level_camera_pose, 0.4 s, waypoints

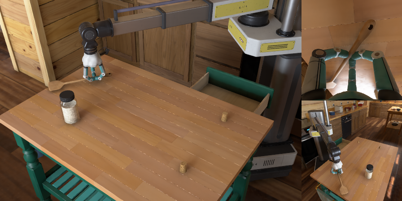R -284 877 1332, 1 100 0, 28 0 -96, 5, tips 0 -17 132, 5 4 132, -5 5 132. Camera 1791, -1 60 80, 100 2 0
R429719583501600500528500404005t500500500i500500500m500500500

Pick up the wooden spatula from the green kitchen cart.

R429707583501600500528500404011t500519486i478486476m522486476
